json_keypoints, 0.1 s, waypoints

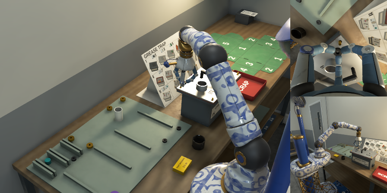R 515 -321 195, 0 0 -100, 35 -94 0, 16, tips 0 -18 131, 13 7 131, -13 8 132. Base. Camera -133 813 1057, 50 -64 -59, -79 -61 -1
{"arm": {"points": [515.5, -321.7, 315.0, 509.1, -304.3, 195.0, 521.5, -338.0, 194.9], "thumb": [0.0, -18.0, 131.4], "index": [13.0, 7.1, 131.5], "middle": [-13.2, 7.6, 131.5]}, "base": [0.0, 0.0, 0.000]}

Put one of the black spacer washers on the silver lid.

{"arm": {"points": [516.1, -321.6, 315.1, 512.4, -310.9, 195.2, 519.4, -330.9, 195.1], "thumb": [0.0, -10.4, 126.8], "index": [2.0, 1.1, 123.5], "middle": [-2.6, 0.7, 123.5]}, "base": [0.0, -0.5, 0.000]}
